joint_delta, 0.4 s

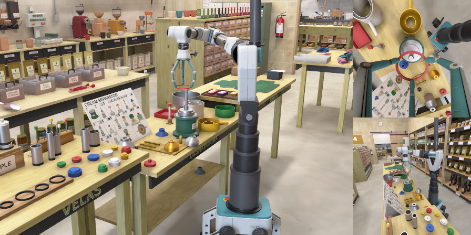R joints 109 65 -93 125 -78 96 142, 365 -220 306, 0 0 -100, -15 99 0, 83, tips 0 -47 199, 42 24 199, -41 24 200. Torso joints 340. Base. Camera 128 1944 773, 12 -95 -29, -99 -13 0

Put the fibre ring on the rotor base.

R502546489526494498479485t500513499i483490498m518490498 T498 B500500500
